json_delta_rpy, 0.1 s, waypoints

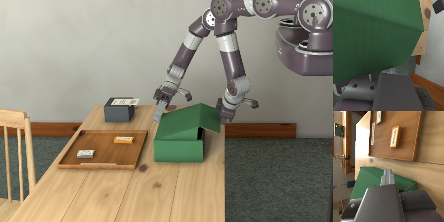R 590 -97 866, 32 70 -64, 27 -71 -65, 0. L 336 -92 856, 24 -54 -81, -18 -84 51, 0. Base. Camera 373 1487 1520, 10 -93 -36, -99 -9 -5

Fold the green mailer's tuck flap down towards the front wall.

{"right": {"position": {"x": -2.4, "y": 0.3, "z": -1.3}, "rotation": {"roll": 0.0, "pitch": 0.2, "yaw": 0.9}}, "left": {"position": {"x": 32.8, "y": -1.3, "z": 23.7}, "rotation": {"roll": 0.5, "pitch": -0.3, "yaw": -3.8}}, "base": {"forward": -0.2, "left": -0.3, "turn_left": 0.0}}
